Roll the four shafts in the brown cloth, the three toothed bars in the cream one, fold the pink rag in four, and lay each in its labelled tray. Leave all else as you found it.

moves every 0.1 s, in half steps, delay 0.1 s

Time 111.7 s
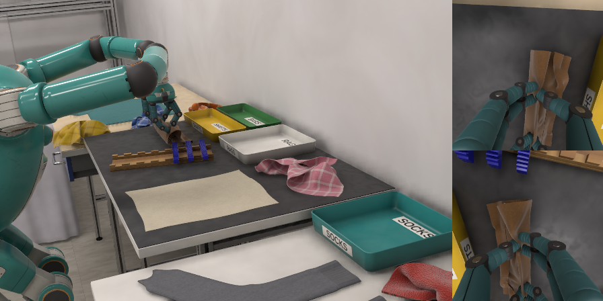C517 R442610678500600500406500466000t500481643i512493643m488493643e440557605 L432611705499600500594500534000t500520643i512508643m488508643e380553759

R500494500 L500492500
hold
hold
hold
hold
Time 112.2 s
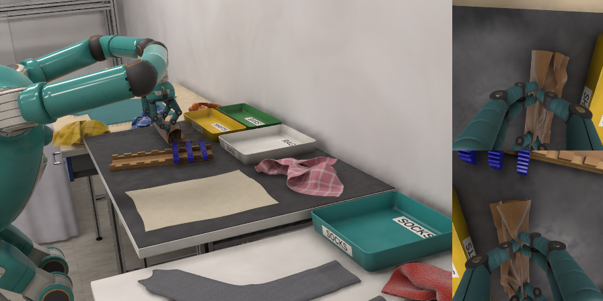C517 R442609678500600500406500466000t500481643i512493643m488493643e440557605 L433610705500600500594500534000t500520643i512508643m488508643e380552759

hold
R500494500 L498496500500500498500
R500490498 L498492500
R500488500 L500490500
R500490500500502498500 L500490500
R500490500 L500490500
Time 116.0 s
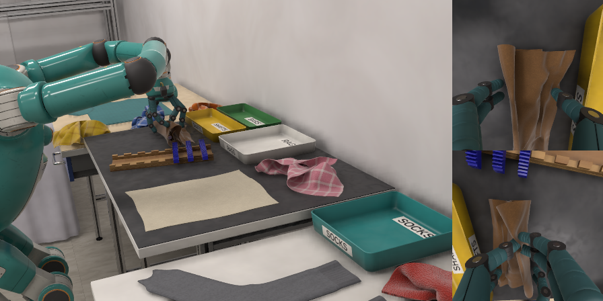C517 R442606678500600500406500467000t500481643i512493643m488493643e440555605 L441616707500600500597500526076t500547645i512454646m488454647e384557755

L506506501
L506504501
hold
hold
hold
L498496498t500495500i500505500m500505500
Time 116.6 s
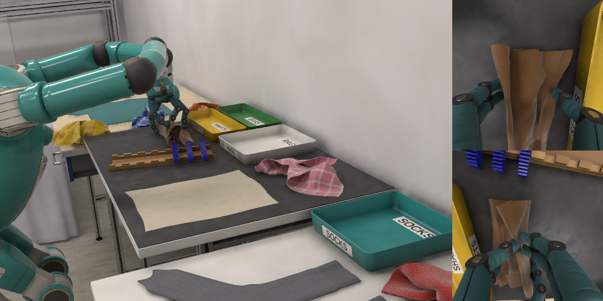C517 R442606678500600500406500467000t500481643i512493643m488493643e440555605 L443618708500600500597500526076t500547645i512453646m488454647e384557755

L497494496
L495494497t500495500i500505500m500505500
L495496497t500495500i500505500m500505500
L496498499t500495500i500505500m500505500
L496500499t500495500i500505500m500505500
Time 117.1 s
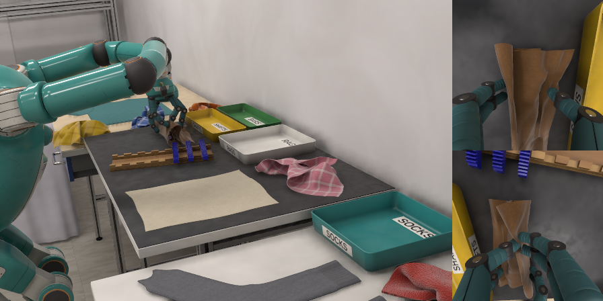C517 R442606678500600500406500467000t500481643i512493643m488493643e440555605 L442616707500600500597500526063t500540645i512460646m488460647e384557755

L494500499t500495500i500505500m500505500
L493502497t500495500i500505500m500505500
L496504499t500495500i500505500m500505500
L496504499t500495500i500505500m500505500
L496506499t500495500i500505500m500505500
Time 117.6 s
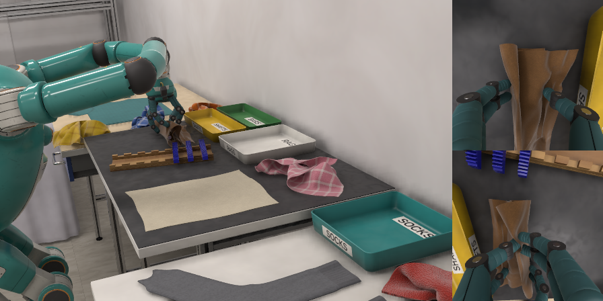C517 R442606678500600500406500467000t500481643i512493643m488493643e440555605 L441617707500600500597500526049t500533645i512467646m488467647e384557755

L496508499t500495500i500505500m500505500
Lt500495500i500505500m500505500
Lt500499500i500505500m500505500
Li500505500m500506500
Li500505500
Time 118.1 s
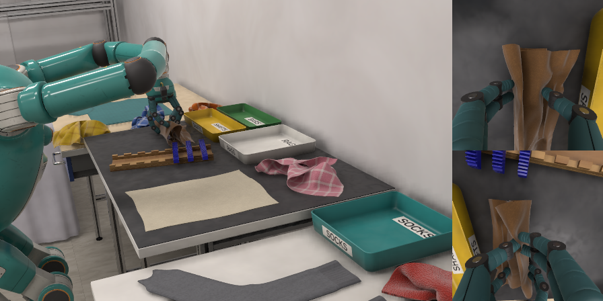C517 R442606678500600500406500467000t500481643i512493643m488493643e440555605 L440617707500600500597500526044t500532646i512471647m488470647e383557756

L498506500498500500500t500499500i500506500m500506500
Lm500507500
Li500506499m500507499
Lt500499499i500507499m500503499
hold
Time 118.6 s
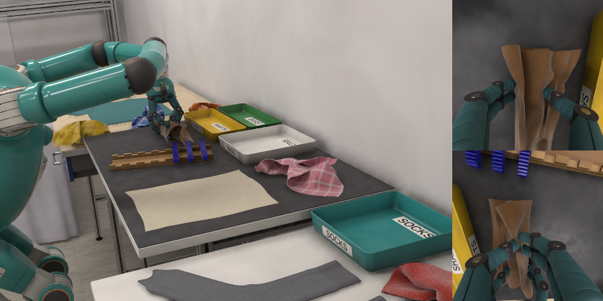C517 R442606678500600500406500467000t500481643i512493643m488493643e440555605 L440617707501600499597500526044t500535646i512474647m488473648e383557756

Lt500499499
Lt500494499m500506498
Lt500484497i500512497m500513497
Lt500475493i500518494m500519494
Lt500474493i500519493m500520494
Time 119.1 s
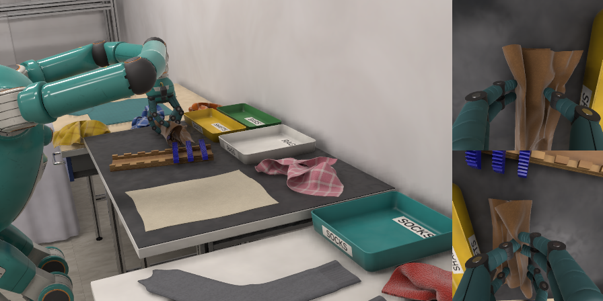C517 R442606678500600500406500467000t500481643i512493643m488493643e440555605 L440617707501600499597500526041t500533645i512476647m488475647e383557756

Lt500480495i500516495m500517495
L502514502t500489498i500511498m500512498
R502500500 Lt500497500
Lt500502502i500502501m500504500
Lt500502502i500502501m500504500
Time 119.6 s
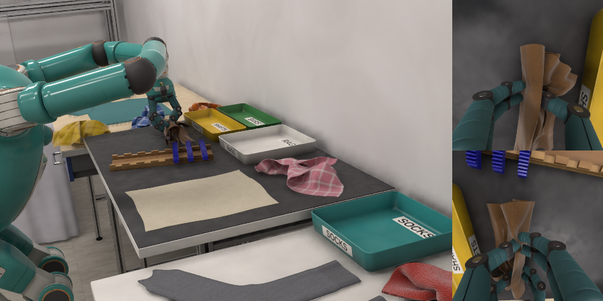C517 R442606678500600500406500467000t500481643i512493643m488493643e440555605 L440617707501600499597499525011t500516641i512489644m488486644e383557756

Lt500500502m500505500
Lt500499501i500504499m500507499
Lt500497500i500506498m500508498
Lt500496499i500507498m500509497
Lt500500501i500503500m500506499
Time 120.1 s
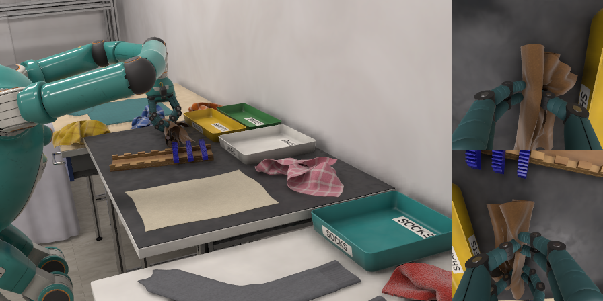C517 R442606678500600500406500467000t500481643i512493643m488493643e440555605 L440617707501600499597499525011t500516642i512490645m488486645e383557756

Lt500503502i500500501m500504500
hold
Lt500502501i500502500
Lt500500501i500503499m500506498
Lt500499501i500504499m500507498
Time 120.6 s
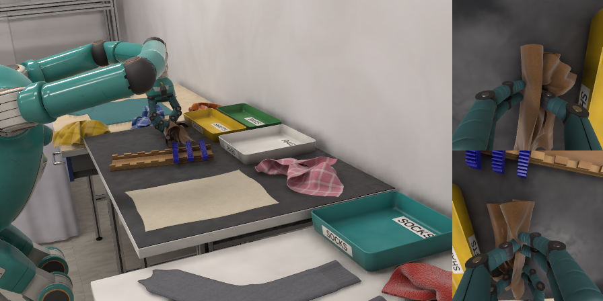C517 R442606678500600500406500467000t500481643i512493643m488493643e440555605 L440617707501600499597499525012t500516642i512489646m488486647e383557756

Li500505499
Lt500501502i500502500m500505499
Lt500501501i500503499m500506499
hold
R498500498 L498512500500500502500
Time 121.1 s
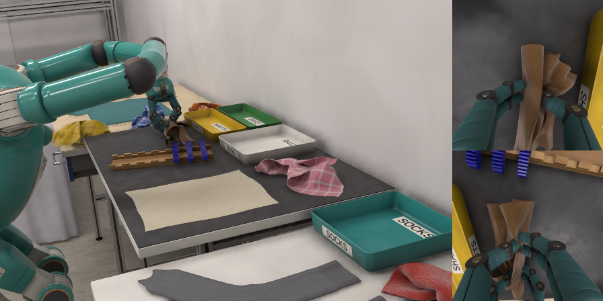C517 R442606678500600500406500467000t500481643i512493643m488493643e440555605 L440616707501600499597499525011t500516643i512490646m488486647e383557756

R495500497 L494508499
R491498496502498502500 L487508497503498504500t500499500m500506498
R487498495 L482508494t500498500i500503499m500506498
R487498495 L480506492500498502500t500497499i500503499m500506498
R487500495 L478506494498496502500t500496499i500503499
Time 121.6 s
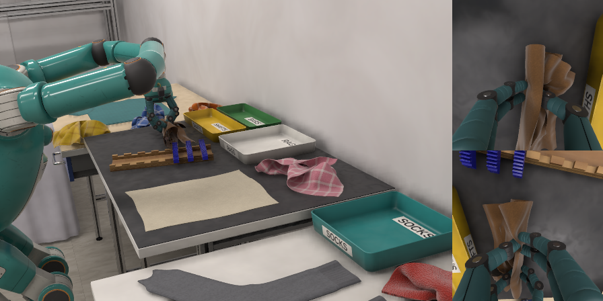C517 R440606677500600501406500466000t500481643i512493643m488493643e440556604 L437616706500600501597499526009t500517643i512492645m488489646e383557757

R485500495 L478506494500496502500t500495499i500503499m500506498
R485498495 L478506492500496502500t500494499i500503499m500506498
R487496495 L478506492t500493499i500504499m500507498e495496505
R487498495 L478508492498496502500t500493498i500504499e496494503
R487500495e499494494 L478508492t500491497i500505498m500508497
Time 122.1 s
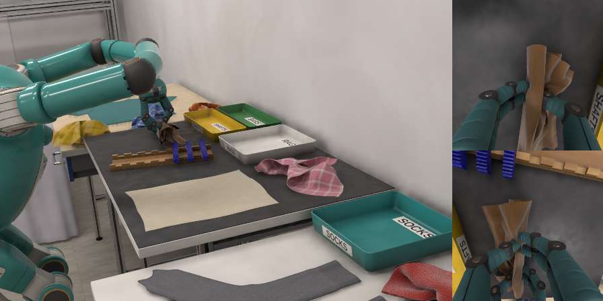C517 R436606676500600501406500466000t500481643i512493643m488493643e440555602 L432616704501600500596499529005t500515644i512495644m488492646e381556758

R487500495e499494494 L476508495500496502500t500490497i500506498m500509497
R487500495e499494494 L476508495500496502500t500490496m500509496
R485502495 L478508492t500490496i500507497m500510496
R487500495 L478506492500496502500t500490497i500508497m500510496
R487500495 L478506494t500490496i500509496
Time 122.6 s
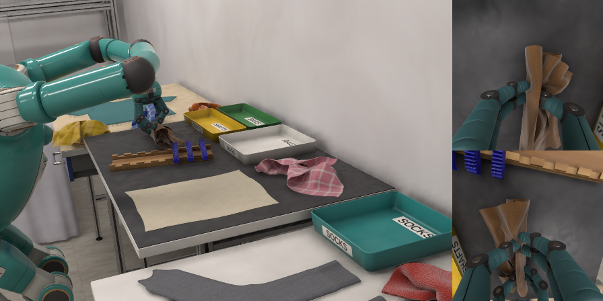C517 R432606674500600501406500466000t500481643i512493643m488493643e440554601 L427616702501600501595499532000t500512642i512496645m488494645e380554760

R489500496 L481506496t500489496m500511495
R491500498 L487506497498498502500t500487494i500510495m500512494
L491506498i500511495
Lt500486494i500512495m500513494
Lt500485493i500512494
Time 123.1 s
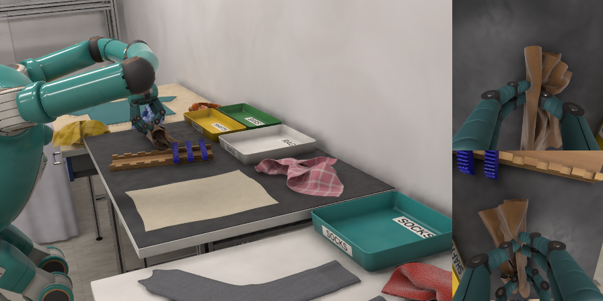C517 R430607674500600501406500466000t500481643i512493643m488493643e440554600 L424616701501600500594499534000t500512643i512496645m488495645e379554761

Lt500484493i500513494m500514493
Lt500483492i500513493m500515492
Li500514493
Lt500483492
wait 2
R500502500
R500506500
R498510500
R498514500
R500514500 L498504500
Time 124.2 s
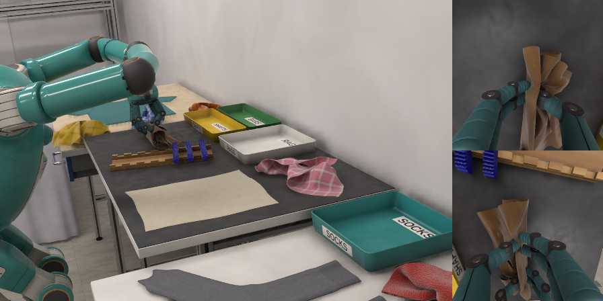C517 R430608674500600501406500466000t500481643i512493643m488493643e440555600 L424616701501600500594499534000t500511643i512497645m488495646e379554761

R500514498
R498514498 Lm500515492
R498514500
R500512500498500500500 L500502500499500504500
R500508500 Lt500483492
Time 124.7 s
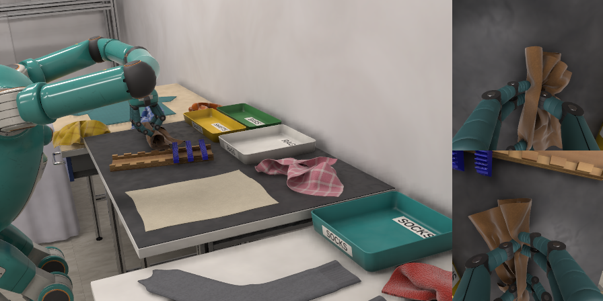C517 R430612673500600501406500466000t500481643i512493643m488493643e440557600 L424616701500600500594499534000t500511643i512497645m488495645e379554761

R500504500
L498502500500500500500
hold
hold
R504502501t500513494i500493495m500493495 L500502500t500485493i500512494m500513494
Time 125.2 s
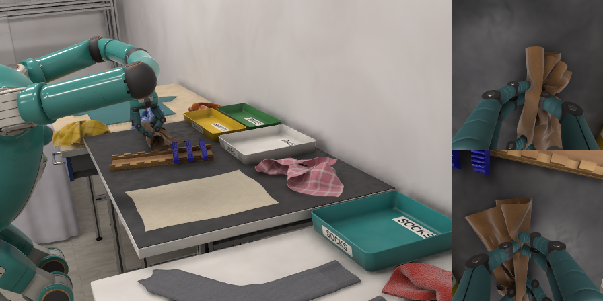C517 R430613673500600500406500466000t500481643i512493643m488493643e440558601 L424616701499600500594500534000t500511643i512497645m488495645e379554761

R509502502t500504498i500508500m500509500 L502502500t500497498i500498499m500499498
R509500504t500493501i500525503m500525503 L504502501t500513502i500481502m500482501
R509500504t500487503i500530504m500530504 L505502503500498500500t500520503i500476502m500476501
R509500504t500486503i500526503m500526503 L505500503t500522503i500477501m500478501
R509500502t500493501i500518501m500518501 L505500503t500519502i500487500m500488500
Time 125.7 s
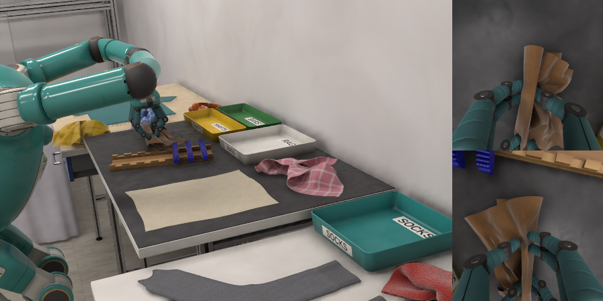C517 R431613674500600500406500466019t500476644i512513646m488513646e440558601 L424616701499600500594500534019t500519644i512482647m488482646e379554760

R507498503i500509500m500509500 L506498501t500513501
R507496503 L506494501t500510501m500499500
R507492505502500500500 L507492503
R507488505 L507488505t500494499i500505499m500504499
R507486503 L509484502t500481497i500512498m500511498
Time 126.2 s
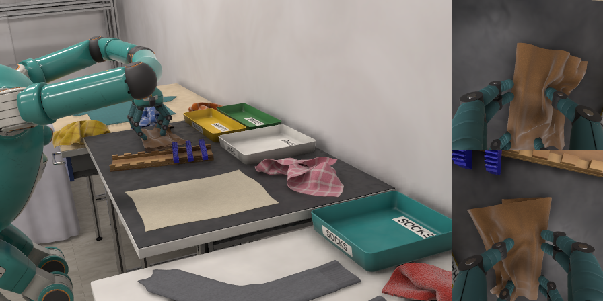C517 R433612675500600500406500466043t500469645i512530647m488529647e440558601 L426615701499600500594501535052t500539646i512470647m488470646e379554760

R509486502 L509482502t500495500i500499500m500499500
R513482501 L509478506t500500501m500496501
R517478503 L512470510i500494501
R523474503 L513464514
R525472503 L513464516
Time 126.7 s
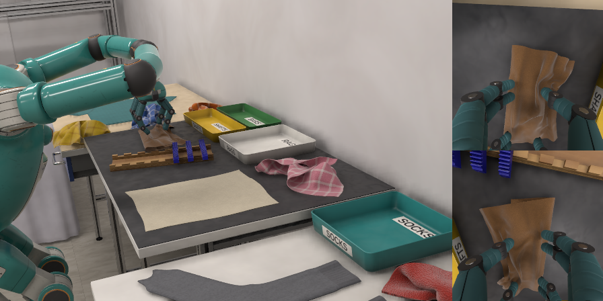C517 R436607676500600501406500466043t500469645i512530647m488530647e440556602 L428609703499600500594501534042t500531646i512471646m488471646e379552759

R525476503e497484505 L513470516
R525484503 L513478516
R525494501 L513490516
R525498501 L513498516
R523502501 L513504516
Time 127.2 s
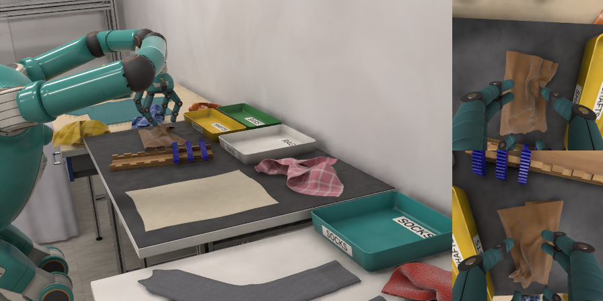C517 R443602676500600501406500466043t500469645i512530647m488530647e440554603 L432602707499600500594501535043t500531646i512471647m488470646e379549759

R520504500500500498500 L513506516
R520506498 L515508515
R518506498 L515510513
R512506499 L508508509
hold
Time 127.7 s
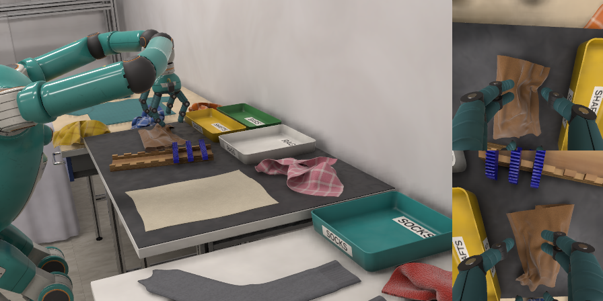C517 R449603676500600500406500466043t500469645i512530647m488530647e440554603 L435604711499600500594501535043t500531646i512471647m488470646e379551760

hold
L500500500
Lt500504500i500496500m500496500
L499502504499502504500t500508500i500491500m500491500
L498502509496504511500i500492500m500492500
L498504509495506515500e505500493
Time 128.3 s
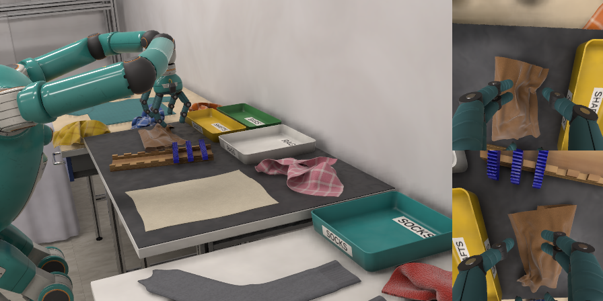C517 R449604676500600501406501466043t500469645i512530647m488530647e440555603 L436605712498600500594502534050t500534646i512467647m488467646e379551760

L498504509495504515500
L498504509495504515500
L498506509495504515500
L498510509495506515500
L499510506497506515500
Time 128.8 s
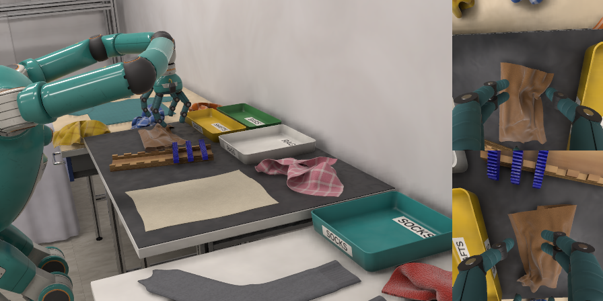C517 R449603676500600501406501466043t500469645i512530647m488530647e440555603 L435606714484599495594516530059t500539646i512462647m488462646e381553758

L499510506497504515500
L501512504496504511500
L500512502497502507500
L500512500499502506500
L500512500499502506500
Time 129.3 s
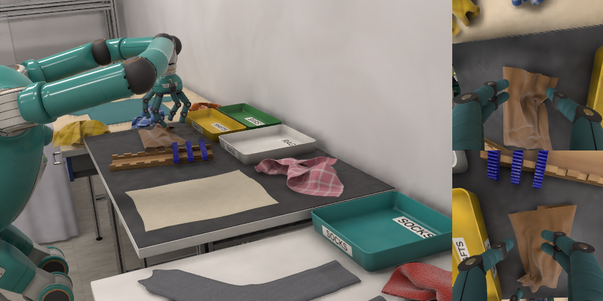C517 R449604676500600501406501466043t500469645i512530647m488530647e440555603 L434609716473596493593528525059t500539646i512462646m488462646e384556755

L500512500
L500510502
L500512500
L500512500
L500512500
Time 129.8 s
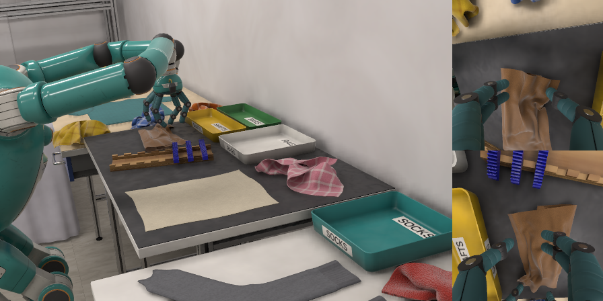C517 R449604676500600501406501466043t500469645i512530647m488530647e440555603 L434612716470595492592531524059t500539646i512462646m488462646e385558754

L500512500
L500512500
L502510500
hold
hold
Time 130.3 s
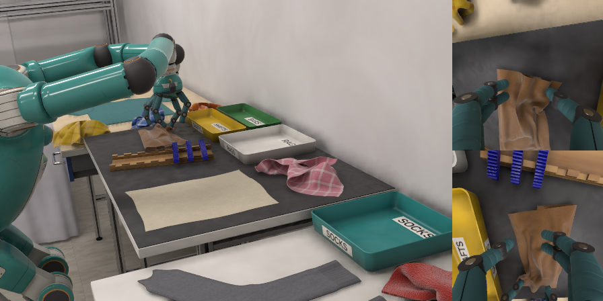C517 R449604676500600501406501466043t500469645i512530647m488530647e440555603 L434615716470595493592531524059t500539646i512462646m488462646e385560754

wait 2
L500502500
hold
L500504500
L500504500
L500504500
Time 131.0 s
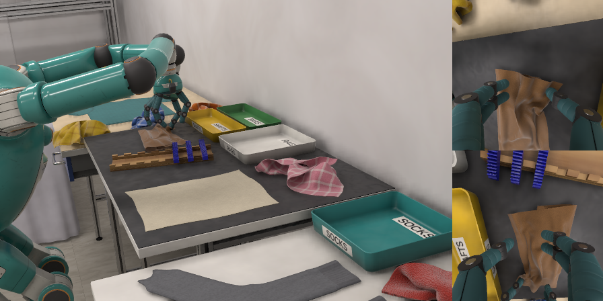C517 R449604676500600501406501466043t500469645i512530647m488530647e440555603 L434616716470595492592531524059t500539646i512462646m488462646e385560754

L500504500
hold
L498504500t500501500
Lt500502500
hold
L500504500
Lt500502500
L502504502
L507504503
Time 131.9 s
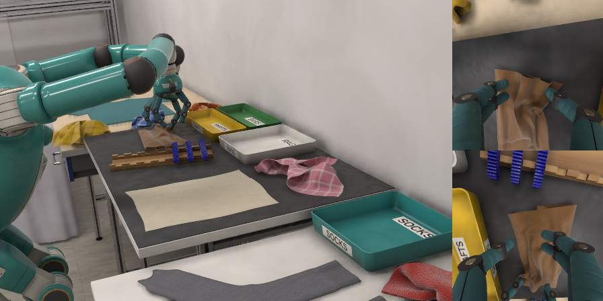C517 R449604676500600501406501466043t500469645i512530647m488530647e440555603 L434616716471595493592530524059t500538645i512462646m488462646e385560754

L511504504
L513504503t500503500
L513504505
L513502505t500504500
L513502505t500504501
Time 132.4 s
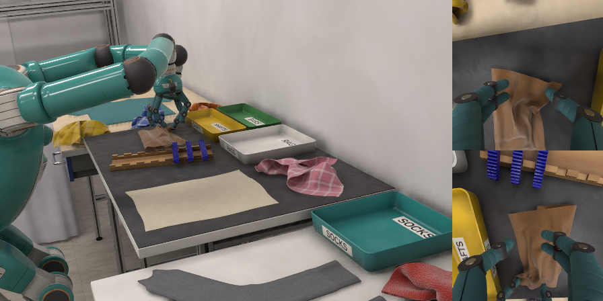C517 R449604676500600501406501466043t500469645i512530647m488530647e440555603 L437616717471595493592530524058t500538645i512462646m488462646e386561752

L513504503
L513504503
L515504505t500504501
L515504505
L513504503
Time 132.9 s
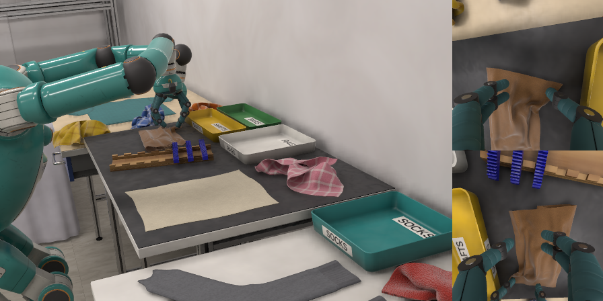C517 R449604676500600501406501466043t500469645i512530647m488530647e440555603 L440616718471595492592530524059t500538645i512462646m488462646e388561749

L511504504
Lt500505500
L502504502
hold
hold
